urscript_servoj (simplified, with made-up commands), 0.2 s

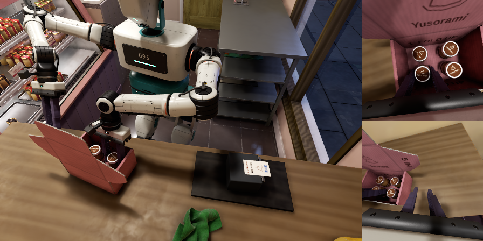R joints 128 61 -120 122 -93 58 65, 500 -213 146, 50 21 -84, 1 -97 -24, 32. L joints 100 19 -99 98 -96 80 80, 494 39 53, 24 0 -97, 1 -100 0, 48. Torso joints 286. Base. Camera 811 452 767, -63 -27 -73, -40 91 1
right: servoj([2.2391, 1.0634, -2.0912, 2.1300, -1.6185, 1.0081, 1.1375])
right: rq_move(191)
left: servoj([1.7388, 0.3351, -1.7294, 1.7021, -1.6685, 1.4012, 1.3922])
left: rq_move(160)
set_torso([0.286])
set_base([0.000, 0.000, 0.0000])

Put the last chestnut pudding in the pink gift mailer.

left: servoj([1.7350, 0.3382, -1.7325, 1.7062, -1.6737, 1.3975, 1.3946])
left: rq_move(128)
